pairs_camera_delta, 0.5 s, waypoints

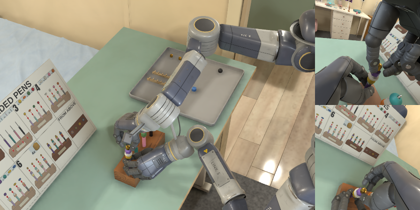R -85 118 1248, -1 71 70, -76 -46 46, 13, tips 13 34 124, 24 65 125, 6 58 124, -10 41 61, -21 40 55. L -88 169 1295, -68 9 73, 56 -58 59, 4, tips 15 -38 124, 21 -55 125, 5 -59 125, -12 -50 120, -27 -53 109. Base. Camera 1111, 0 -72 -70

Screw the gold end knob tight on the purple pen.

R: position x=+1 y=-1 z=+0 rotation rx=-0.3 ry=-11.0 rz=-11.1 grip=-7 thumb thumb_x=+2 thumb_y=+0 thumb_z=+1 index index_x=+0 index_y=-9 index_z=+1 middle middle_x=+0 middle_y=-7 middle_z=+1 ring ring_x=+0 ring_y=-1 ring_z=+5 little little_x=+0 little_y=-1 little_z=+5 | L: position x=+1 y=-1 z=+1 rotation rx=+0.1 ry=+0.0 rz=+0.0 grip=-4 thumb thumb_x=+0 thumb_y=-10 thumb_z=-3 index index_x=+0 index_y=+5 index_z=-2 middle middle_x=+0 middle_y=+8 middle_z=-3 ring ring_x=+0 ring_y=-1 ring_z=+1 little little_x=+0 little_y=+0 little_z=+0 | base forward=+0 left=+0 turn_left=+0.0
